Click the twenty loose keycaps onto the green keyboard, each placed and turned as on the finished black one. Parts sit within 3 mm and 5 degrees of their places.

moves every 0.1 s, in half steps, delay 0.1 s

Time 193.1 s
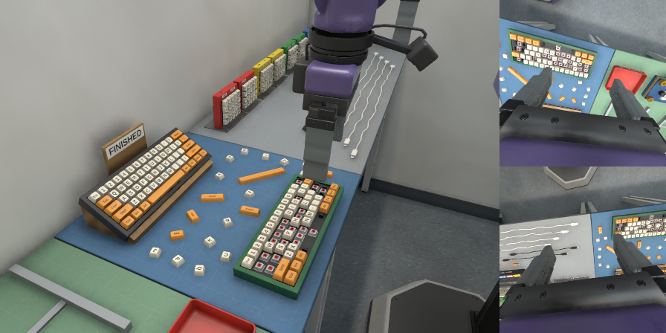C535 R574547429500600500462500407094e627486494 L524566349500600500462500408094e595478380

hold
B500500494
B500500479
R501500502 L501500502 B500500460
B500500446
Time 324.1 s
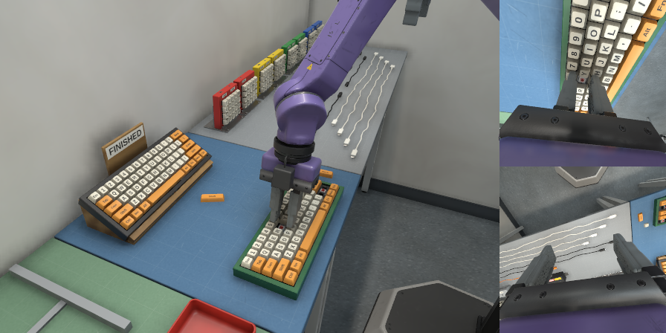C535 R594547465500600500445500417094e663489513 L515617374492599485589500455022e568497401

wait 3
L497496503508500498500
L493492506515500496500
L485492514521502494500
L482498519522502496500
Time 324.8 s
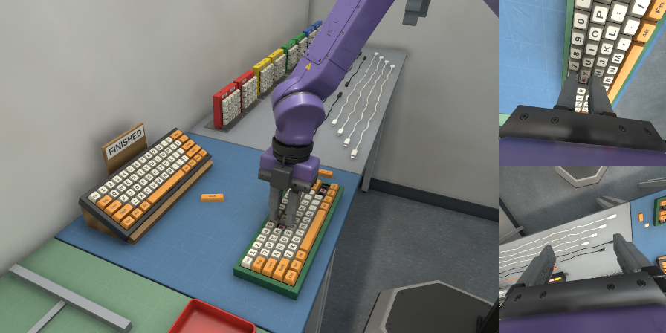C535 R594547465500600500445500417094e663489513 L515617375494599490590501455022e567496398

L486504516516500498500
L492510510
L497518503
L500524500
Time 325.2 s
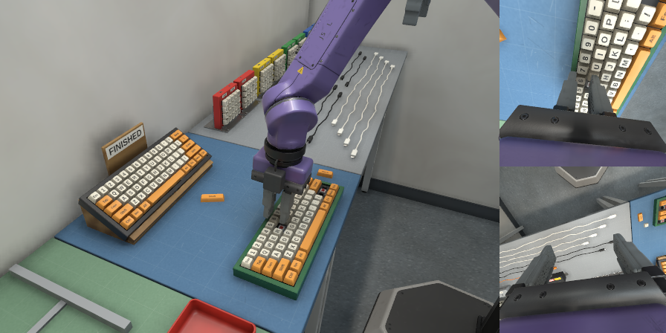C535 R594547465500600500445500417094e663489513 L512617378495600499589504455022e564495391

L500522500
hold
hold
L500520500
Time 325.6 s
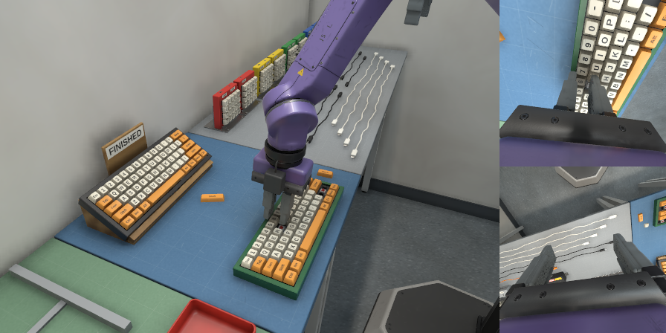C535 R595547465499600500445500417094e663489513 L513618377495600499589504456022e562496391

hold
L500516500
L498494501500502500500
L491470504500508500500
L464456522499528498500
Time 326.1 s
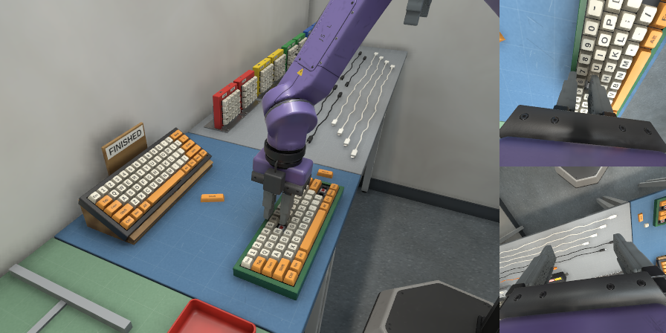C535 R595547465500600500445500417094e663489513 L513618377496600499589503455021e563495391

L435456544499554496500
L399492570498586492500e456552507
L374528585496606491500
L375556583494606491500
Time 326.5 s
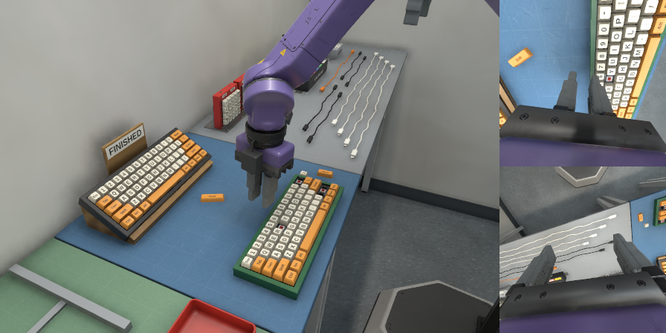C535 R595547465499600500445500417094e663489513 L503611384498600499573501432022e562497392

L396560569495588495500
L437546544498556499500
L471526522
L494514508501508502500
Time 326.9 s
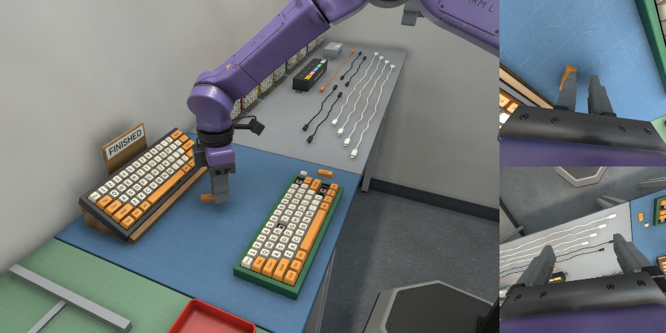C535 R594547465500600500445500417094e663489513 L483621397502600496525496403022e550516392

L501512502
L502512499
L504508501
L511504501
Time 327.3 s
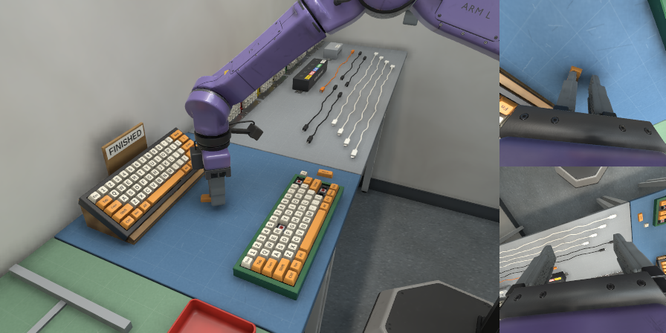C535 R594547465500600500445500417094e663489513 L483623398501600496522496402022e549518392

L517504502
L519504501
L517502502
L513496501
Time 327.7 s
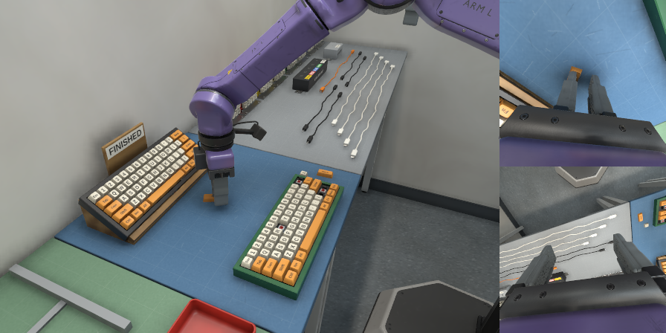C535 R594547465500600500445500417094e663489513 L484623398500600497522497403022e550516393

L508490500
hold
L500492500
hold
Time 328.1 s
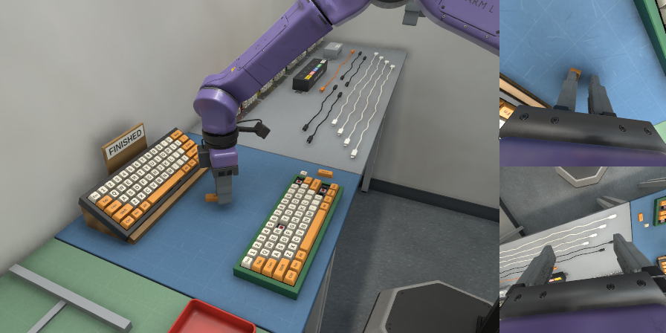C535 R594547465500600500445500417094e663489513 L486622398501600496522496403022e551514393

hold
hold
L500500500500508500500
L499498502501520502500
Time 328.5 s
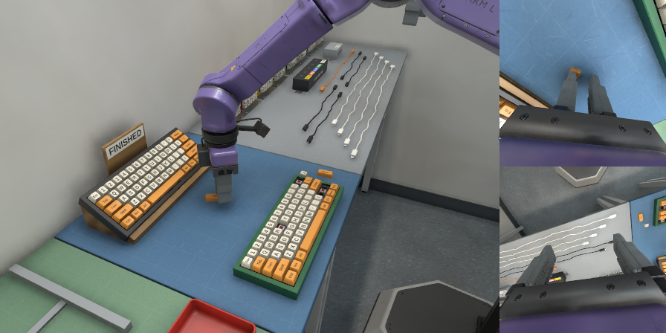C535 R594547465500600500445500417094e663489513 L486622398501600496522496403022e551514393

L496496507501548502500
L495496512501578504500
L493496514502606506500
L496496518504624507500
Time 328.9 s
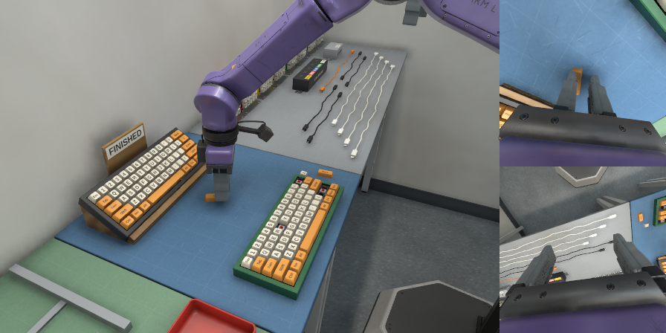C535 R594547465500600500445500417094e663489513 L485621399499600497497497400022e551513392

L496494518504634507500
L500496516505638505500
L502498514507638502500e485496442
L503498512507638502500e481504437
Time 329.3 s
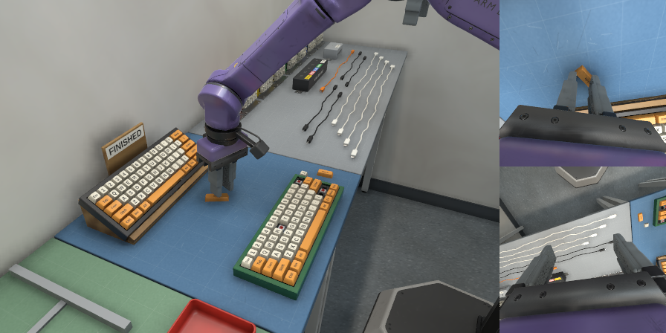C535 R594547465500600500445500417094e663489513 L485621402495600503420498440022e549510384

L504498507509638502500e479514435
L505498505508638500500e478522433
L506500498507638496500
L503500497505638497500
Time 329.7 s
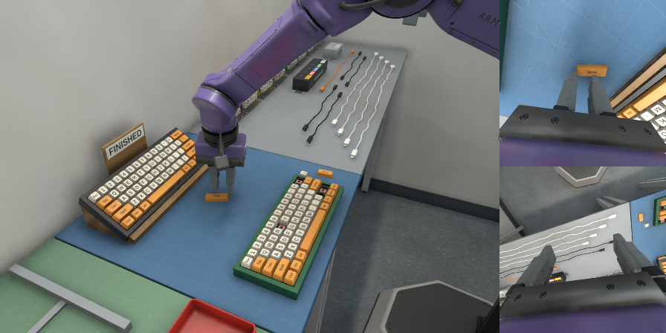C535 R594547465500600500445500417094e663489513 L486620404501599511402499521022e545512372

L502502493505636495500
L500502492503634495500
L499504490503624495500
L498504492501610496500
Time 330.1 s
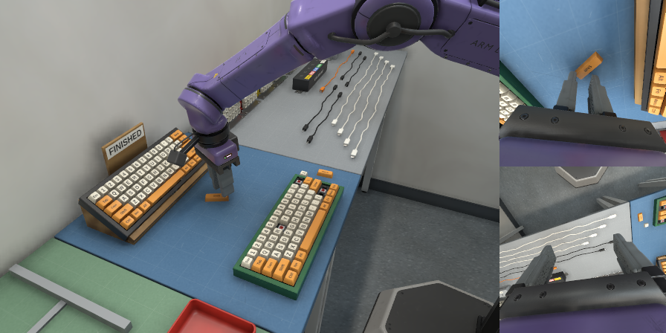C535 R594547465500600500445500417094e663489513 L486621403512599509442500582022e542520365

L496504493501578496500
L497502497499548498500
hold
L500500500500506500500
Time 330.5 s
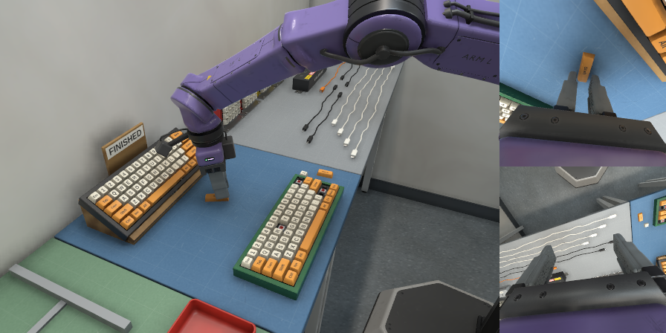C535 R594547465500600500445500417094e663489513 L485621401517599501495500600022e540526366

hold
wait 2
L499508502
L499516502
L499516502
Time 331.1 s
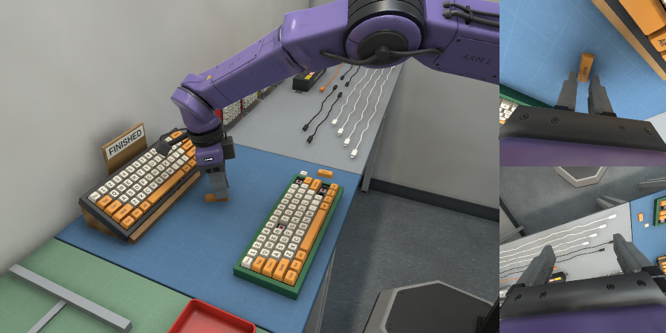C535 R594547465500600500445500417094e663489513 L485622401517599501496500600022e540526366

hold
hold
hold
L500500500500500500489
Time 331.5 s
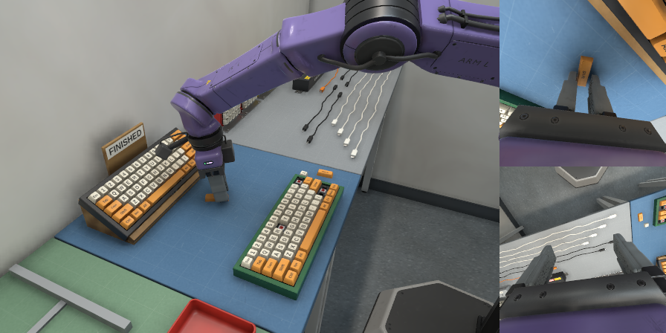C535 R594547465500600500445500417094e663489513 L485624402517598501496500600022e540528367

hold
L500500500
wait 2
L502494499
L506486498500496500500
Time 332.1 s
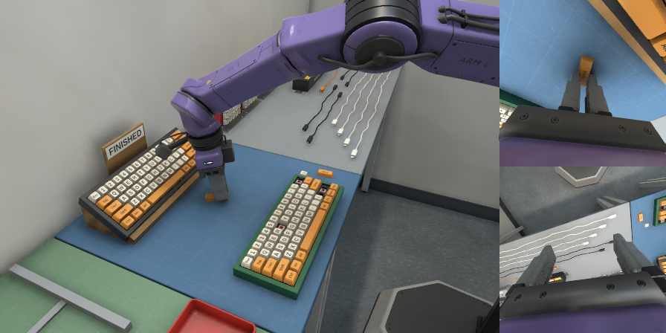C535 R594547465500600500445500417094e663489513 L485624402517598501496500600014e540528367

L525470500500486500500
L550458501500474500500
L578452504500460500500
L597454505499450498500
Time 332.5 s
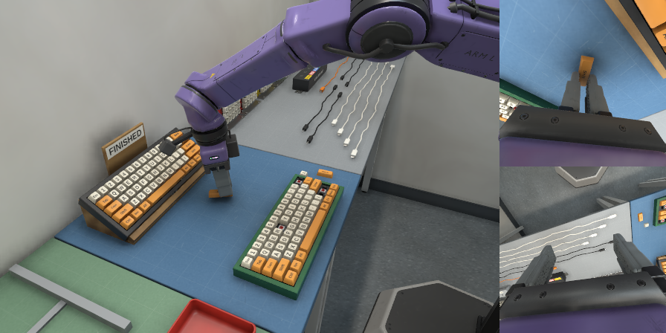C535 R594547465500600500445500417094e663489513 L489620402517599502488500599014e541522364

L609466504499442498500
L611478504499440498500
L611490504499440498500
L609496504499440498500
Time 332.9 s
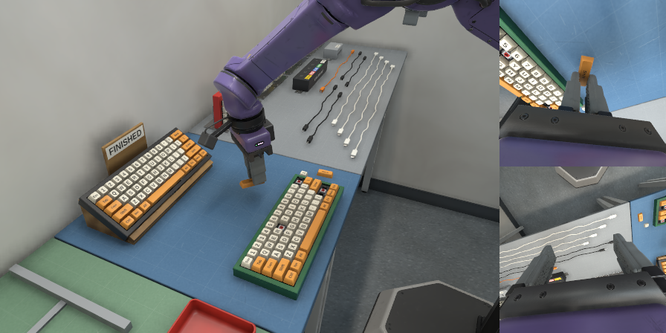C535 R594547465500600500445500417094e663489513 L507613403515599508457499590014e548505357

L609500504499440498500
L609500504499440498500
L604504503501442498500
L596508502502448499500
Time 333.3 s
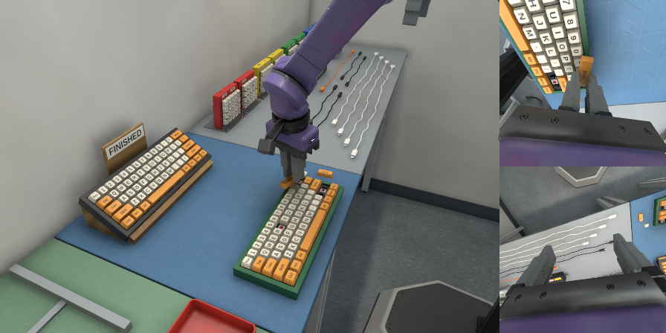C535 R594547465500600500445500417094e663489513 L526613404511599513427500568014e557493358

L570510500500460500500
L545510498500474500500
L521506501499488498500
hold
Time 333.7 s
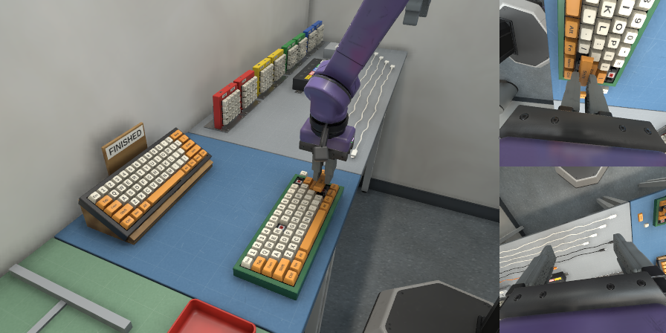C535 R595547465500600500445500417094e663489513 L540614404507599516411499546014e563487363

hold
hold
L500500500
L500502500
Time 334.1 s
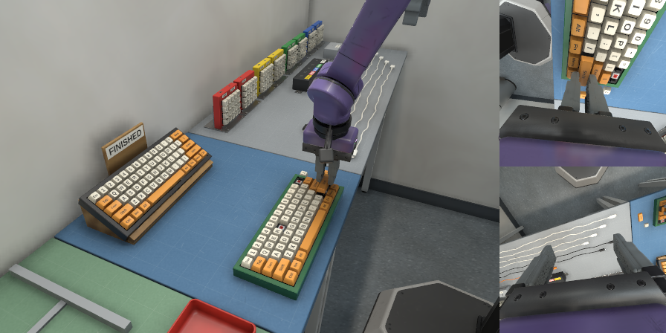C535 R594547465500600500445500417094e663489513 L541614404508598516410500544014e563487363

L500510500
L501518502
L501518502
L501514502
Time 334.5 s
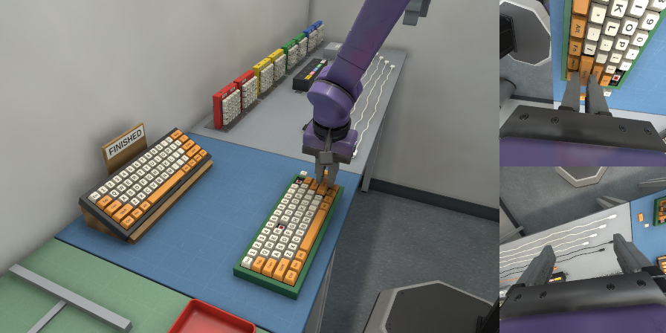C535 R594547465500600500445500417094e663489513 L541616404508598516410500545014e562488364

hold
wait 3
L500502500500500500510
L500502500500500500508
hold
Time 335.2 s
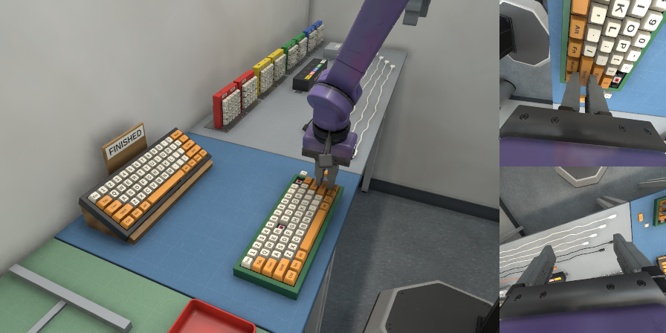C535 R594547465500600500445500417094e663489513 L541617404508598516411500545014e561489365

hold
hold
hold
hold
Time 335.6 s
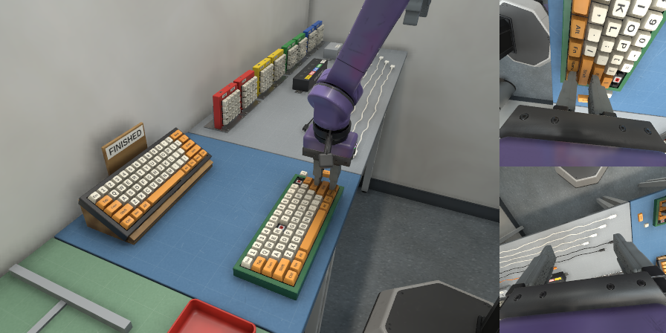C535 R595547465500600500445500417094e663489513 L541617404508599515411500545022e561489365

hold
L496496501493500506500
L489490499485498512500
L477492498480498518500
L470496496480500518500
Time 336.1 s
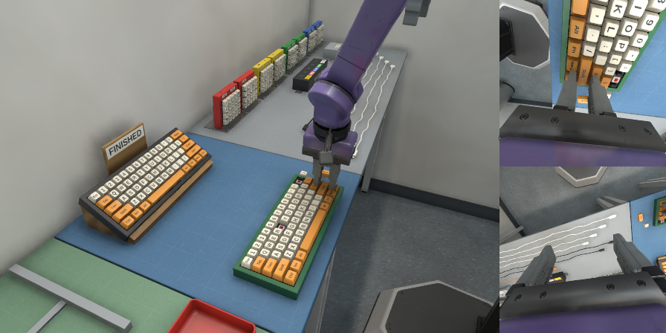C535 R594547465500600500445500417094e663489513 L540617404505599512410499545022e563487369

L474506495485500512500
L484512496
L495520497
L499522498
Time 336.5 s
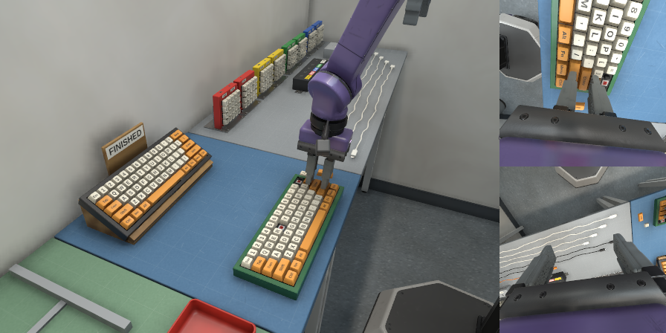C535 R595547465500600500445500417094e663489513 L536617403497600502410496544022e566487380

L499522498
hold
hold
L499520498
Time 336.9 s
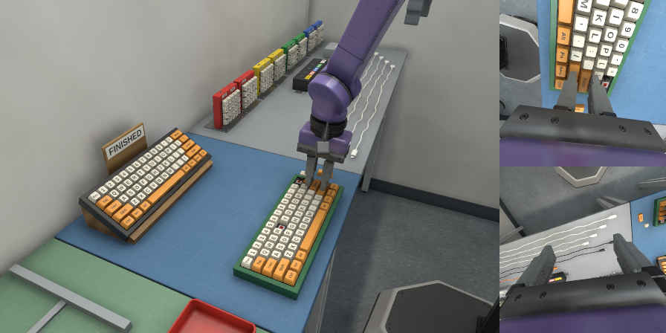C535 R595547465499600500445500417094e663489513 L536618403496600501410496544022e566487380

hold
L499516498
L498494501
L498470509504500499500
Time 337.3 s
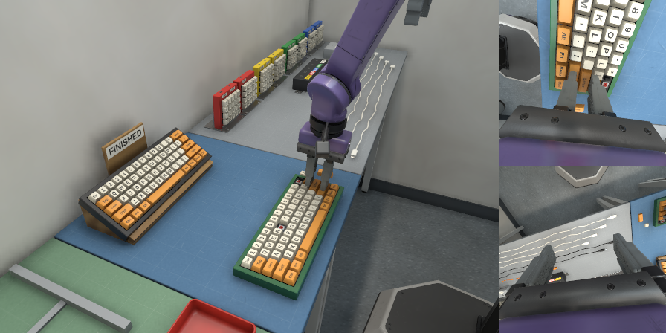C535 R595547465500600500445500417094e663489513 L536618403497600501410497544021e566487380

L495454545509502496500
L493456583516502490500e494498477
L492492610519502485500e462532496
L488532611520502482500e439558510
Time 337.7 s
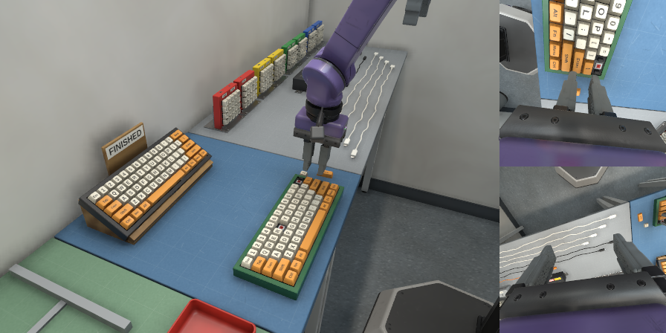C535 R595547465500600500445500417094e663489513 L535611412501600507411497545022e567485377

L490560579515502488500
L492564541
L499550513
L502530501502500499500
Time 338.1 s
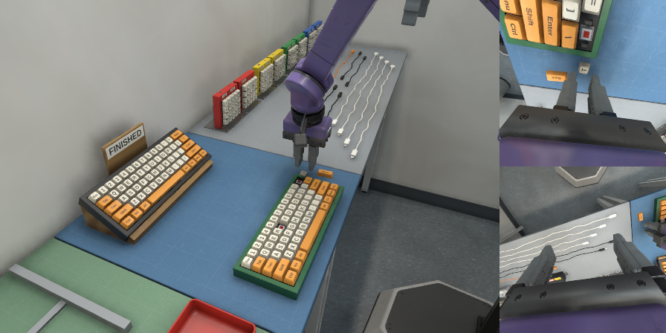C535 R594547465500600500445500417094e663489513 L533620425508599515411500545022e558495380

hold
hold
hold
hold
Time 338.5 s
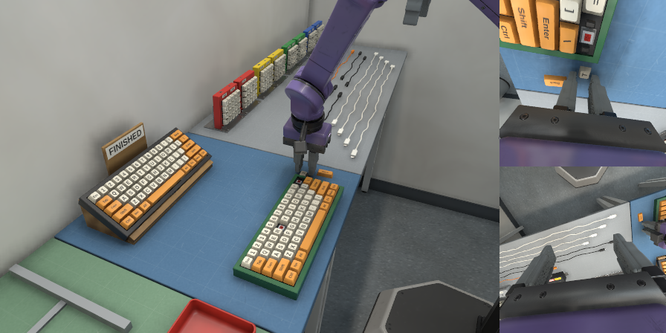C535 R594547465500600500445500417094e663489513 L533623425508598516411500545022e556498381

L500500500
L500500500500500500489
hold
hold
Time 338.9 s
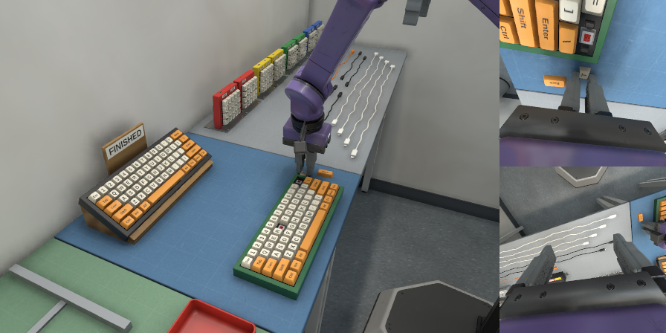C535 R594547465500600500445500417094e663489513 L533623425508598516411500545014e555498381

hold
L500496500500498500500
L498478494500488500500
L492454486500470500500
L481422466500436500500
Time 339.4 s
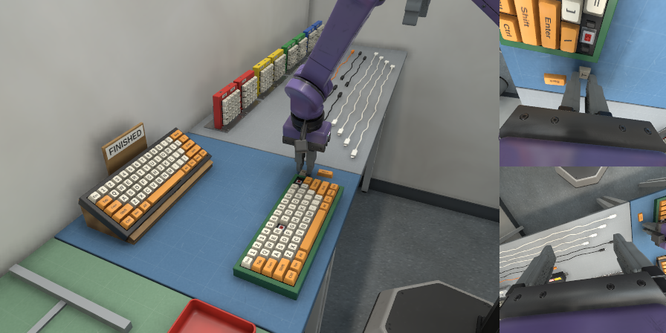C535 R594547465500600500445500417094e663489513 L533621425508598516409500542014e556497380

L472402448500402500500
L464410433500378500500
L462438425500366500500
L460470420500362500500
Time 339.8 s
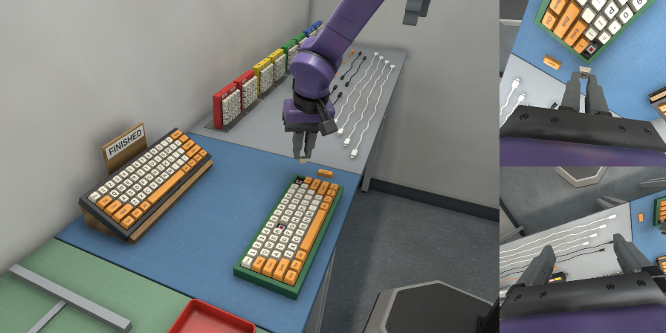C535 R595547465500600500445500417094e663489513 L528606415497598518401500483014e567485376

L460490418500362500500
L461498415499364498500
L464502412499364498500e528508567
L468504411500362500500e521518573
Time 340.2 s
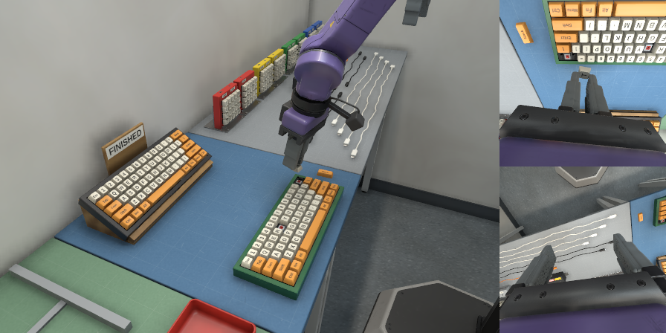C535 R594547465500600500445500417094e663489513 L522604403486598511439500421014e575481381

L472510410498362501500
L475524414500362500500
L479538412500364500500
L482548416500366500500
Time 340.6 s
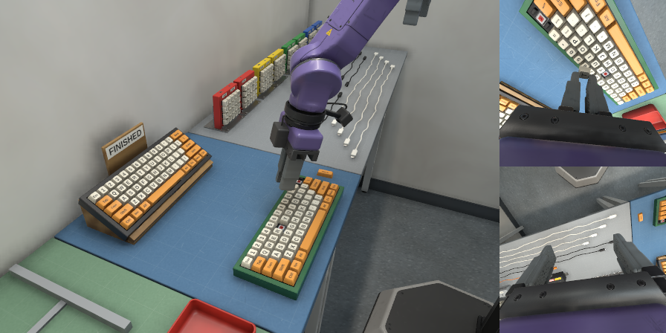C535 R595547465500600500445500417094e663489513 L516605387483599497520500402014e577485394

L485548421498376501500
L490538440498404501500
L496522462498436501500
L497508482500468500500
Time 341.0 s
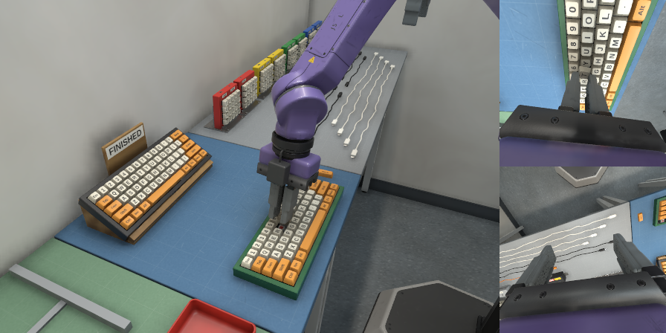C535 R594547465500600500445500417094e663489513 L513614372491599485585500448014e570496402

L500502492
hold
hold
hold
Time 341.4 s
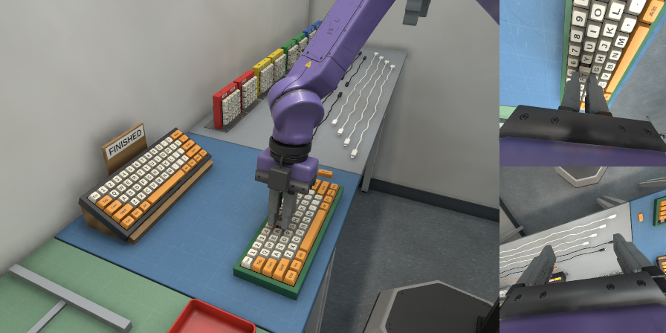C535 R594547465500600500445500417094e663489513 L513615370493599485590500456014e569498403

L501508502
L500516500501502502500
L500518500
L500512500
L500506500
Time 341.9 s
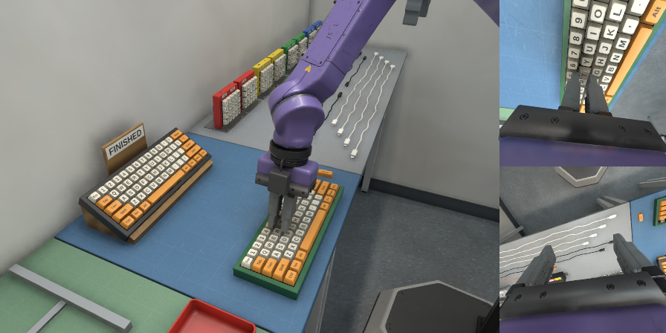C535 R594547465500600500445500417094e663489513 L513616370492599485589500455014e567499402

hold
hold
hold
L500502500500500500508
hold
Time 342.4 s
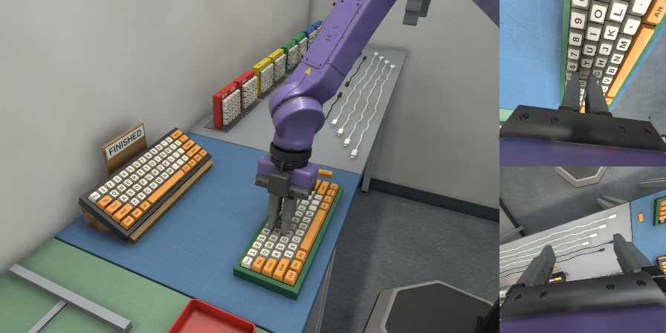C535 R594547465500600500445500417094e663489513 L513617370492598485589501455014e567499402

hold
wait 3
L501496502507500496500
L497490505515500494500
L487492512521500494500e480484456
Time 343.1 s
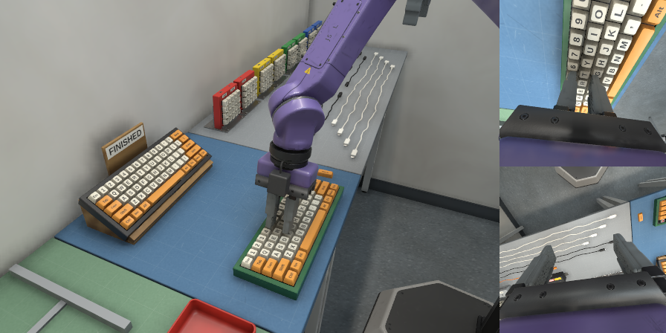C535 R594547465500600500445500417094e663489513 L513617371492599486589501455022e567499402

L480498518522500496500e476490457
L484506517516500498500e480498470
L492510510e485502483
L499518502e488508493
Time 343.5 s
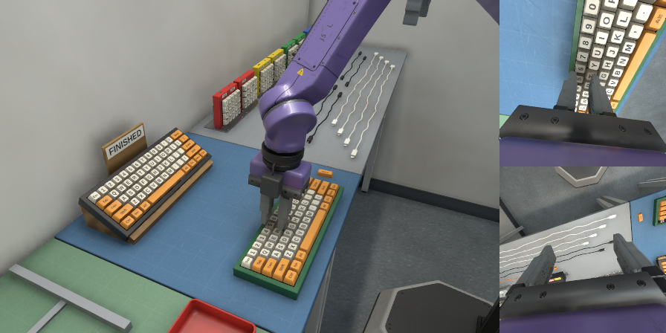C535 R594547465500600500445500417094e663489513 L511617373495600498589504455022e563497394

L500522500e486512495
L500522500e489512497
Le491510498
hold
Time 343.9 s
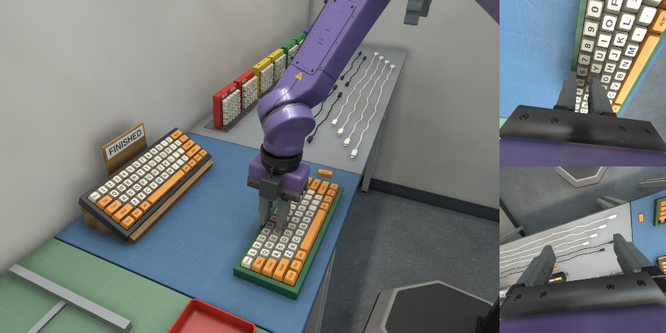C535 R595547465499600500445500417094e663489513 L511618373495600499589504455022e562498394

hold
hold
L500498500501502502500
L501478504501510502500
